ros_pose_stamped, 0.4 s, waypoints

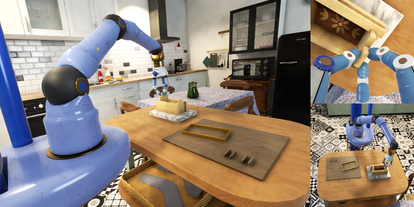R 614 201 130, 2 -10 -100, 3 100 -10, 13, tips 0 -12 148, 14 9 147, -13 9 147. Base. Camera -56 -489 299, 64 73 -23, 74 -67 -8
pose: {position: {x: 0.6139, y: 0.2010, z: 0.1305}, orientation: {x: 0.013, y: 0.999, z: -0.048, w: 0.012}}
gripper: {position: 0.0130}
thumb: {thumb_x: 0.0000, thumb_y: -0.0117, thumb_z: 0.1482}
index: {index_x: 0.0135, index_y: 0.0086, index_z: 0.1473}
middle: {middle_x: -0.0130, middle_y: 0.0089, middle_z: 0.1473}
base: {forward: 0.0000, left: 0.0000, turn_left: 0.000}

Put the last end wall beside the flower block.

pose: {position: {x: 0.6143, y: 0.2014, z: 0.1193}, orientation: {x: 0.013, y: 0.999, z: -0.048, w: 0.012}}
gripper: {position: 0.0000}
thumb: {thumb_x: 0.0000, thumb_y: 0.0004, thumb_z: 0.1426}
index: {index_x: 0.0094, index_y: -0.0009, index_z: 0.1437}
middle: {middle_x: -0.0088, middle_y: -0.0008, middle_z: 0.1436}
base: {forward: 0.0005, left: -0.0003, turn_left: 0.000}
